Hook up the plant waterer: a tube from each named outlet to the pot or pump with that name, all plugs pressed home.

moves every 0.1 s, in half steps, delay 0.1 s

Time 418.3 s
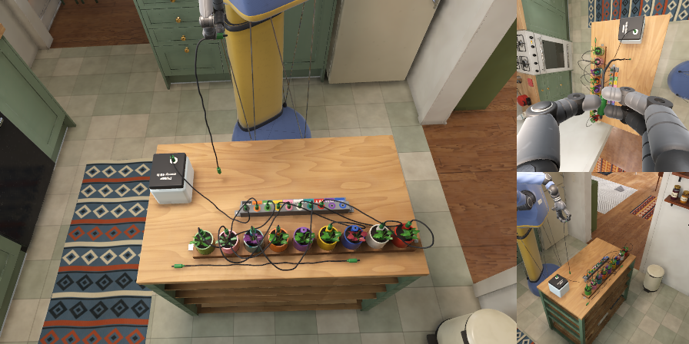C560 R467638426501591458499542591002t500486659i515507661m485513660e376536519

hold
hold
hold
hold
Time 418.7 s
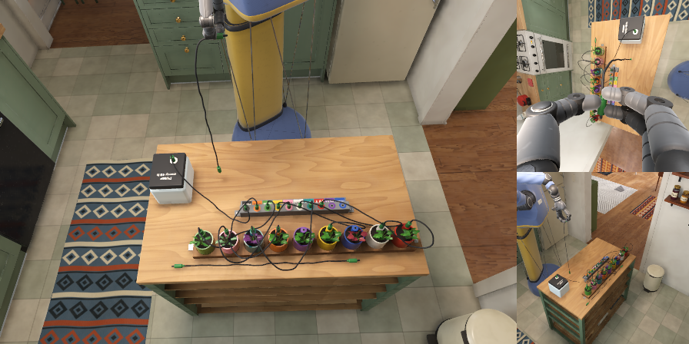C560 R467638426501591458499542591002t500486659i515507661m485513660e376536519

hold
hold
hold
hold
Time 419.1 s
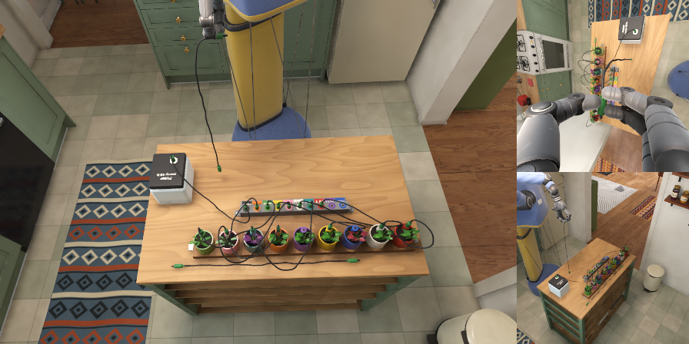C560 R467638426501591458499542591002t500486659i515507661m485513660e376536519

hold
hold
hold
hold
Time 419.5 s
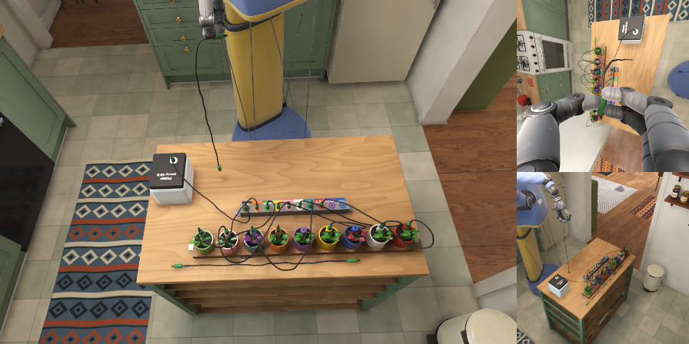C560 R467638426501591458499542591002t500486659i515507661m485513660e376536519

hold
hold
hold
hold
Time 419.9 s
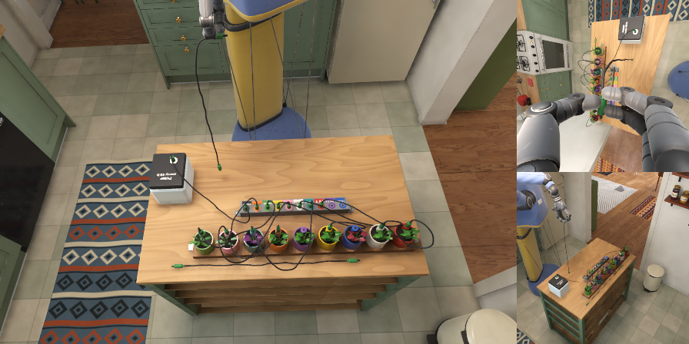C560 R467638426501591458499542591002t500486659i515507661m485513660e376536519

hold
hold
hold
hold
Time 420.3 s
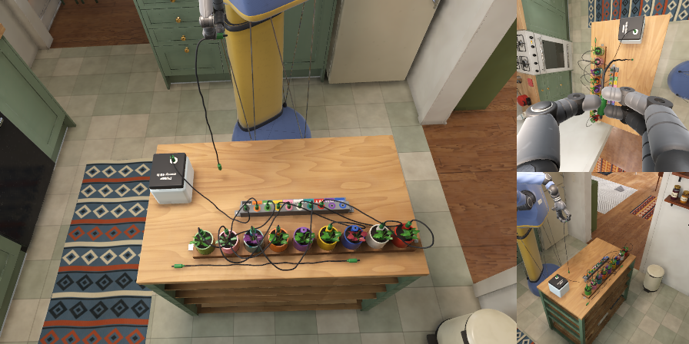C560 R467638426501591458499542591002t500486659i515507661m485513660e376536519

hold
hold
hold
hold
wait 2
